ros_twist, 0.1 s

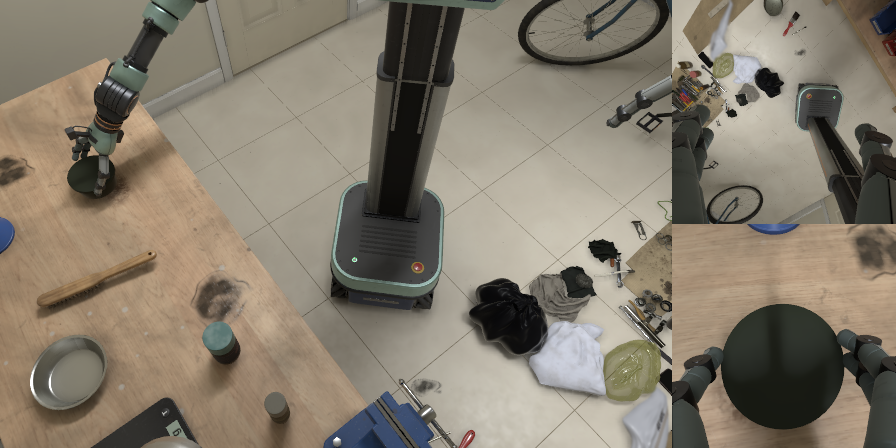R 342 -780 941, 37 -49 -79, -75 -66 6, 107, tips 0 -65 146, 12 56 148, -12 62 146. L 411 360 1364, 0 0 -100, 0 -100 0, 126, tips 0 75 145, 12 -74 147, -12 -74 147. Camera 1001 -67 1948, -51 -7 -86, -14 99 0

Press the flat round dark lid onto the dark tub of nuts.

right_twist: {linear: {x: 0.000, y: 0.000, z: 0.000}, angular: {x: 0.00, y: 0.00, z: 0.00}}
right_gripper: {position: 0.091}
right_thumb: {thumb_x: 0.000, thumb_y: 0.000, thumb_z: 0.000}
right_index: {index_x: 0.000, index_y: -0.012, index_z: -0.002}
right_middle: {middle_x: 0.000, middle_y: 0.000, middle_z: 0.000}
left_twist: {linear: {x: 0.000, y: 0.000, z: 0.000}, angular: {x: 0.00, y: 0.00, z: 0.00}}
left_gripper: {position: 0.126}
left_thumb: {thumb_x: 0.000, thumb_y: 0.000, thumb_z: 0.000}
left_index: {index_x: 0.000, index_y: 0.000, index_z: 0.000}
left_middle: {middle_x: 0.000, middle_y: 0.000, middle_z: 0.000}
